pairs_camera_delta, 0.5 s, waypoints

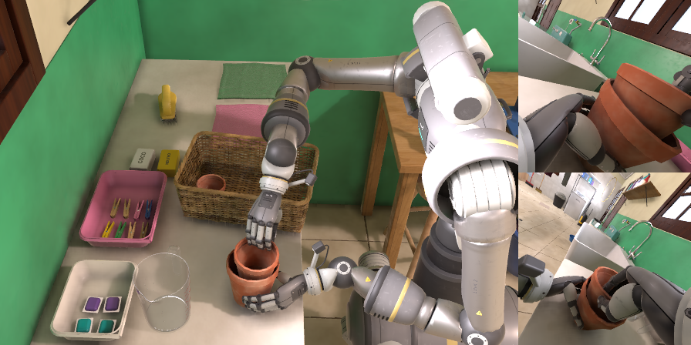R 25 158 1257, 1 89 47, -38 43 -82, 0, tips 16 42 99, 17 55 106, 3 55 105, -10 56 101, -23 69 92. L -8 256 1275, -89 -12 45, 43 -59 69, 81, tips 8 13 102, 19 -89 103, 5 -87 105, -10 -87 103, -23 -84 88. Camera 1077, 0 -76 -65

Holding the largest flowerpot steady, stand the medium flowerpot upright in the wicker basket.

R: position x=-1 y=-18 z=-21 rotation rx=-2.1 ry=-0.9 rz=+0.6 grip=-1 thumb thumb_x=-2 thumb_y=+11 thumb_z=-6 index index_x=+0 index_y=-19 index_z=-6 middle middle_x=+1 middle_y=-8 middle_z=-3 ring ring_x=+0 ring_y=-1 ring_z=+0 little little_x=+0 little_y=+0 little_z=+0 | L: position x=-1 y=+1 z=-1 rotation rx=-0.3 ry=-0.1 rz=+0.0 grip=-7 thumb thumb_x=-4 thumb_y=-29 thumb_z=+3 index index_x=+0 index_y=+19 index_z=+4 middle middle_x=-1 middle_y=+14 middle_z=+0 ring ring_x=+0 ring_y=+5 ring_z=+1 little little_x=+0 little_y=-1 little_z=-1
